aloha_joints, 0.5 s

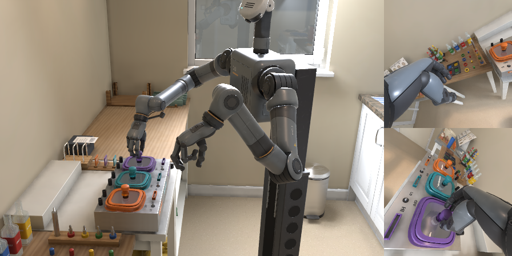R joints 24 62 -44 114 64 -48 -8, 525 -175 1012, 0 -1 -100, 59 81 -1, 35, tips 16 21 124, 26 73 125, 6 73 124, -13 40 66. L joints 6 37 29 130 46 -107 7, 455 436 1240, 0 -1 -100, -100 -1 0, 36, tips 17 -20 124, 26 -73 124, 6 -73 124, -13 -40 67. Torso joints 843. Base. Camera 734 1464 1767, -25 -90 -36, -96 26 1
[0.103, 0.643, 0.513, 2.268, 0.805, -1.860, 0.117, 0.38, 0.017, -0.020, 0.124, 0.026, -0.073, 0.124, 0.006, -0.073, 0.124, -0.013, -0.040, 0.067, 0.418, 1.085, -0.771, 1.996, 1.117, -0.832, -0.131, 0.37, 0.016, 0.021, 0.124, 0.026, 0.073, 0.125, 0.006, 0.073, 0.124, -0.013, 0.040, 0.066, 0.843, 0.000, 0.000, 0.000]

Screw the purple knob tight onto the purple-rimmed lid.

[0.101, 0.642, 0.513, 2.268, 0.804, -1.858, 0.116, 0.38, 0.016, -0.021, 0.124, 0.026, -0.073, 0.124, 0.006, -0.074, 0.124, -0.013, -0.040, 0.067, 0.740, 0.887, -0.820, 1.544, 1.769, -1.401, -1.399, 0.36, 0.017, 0.022, 0.124, 0.026, 0.071, 0.125, 0.006, 0.072, 0.125, -0.013, 0.040, 0.066, 0.844, 0.000, 0.000, 0.000]
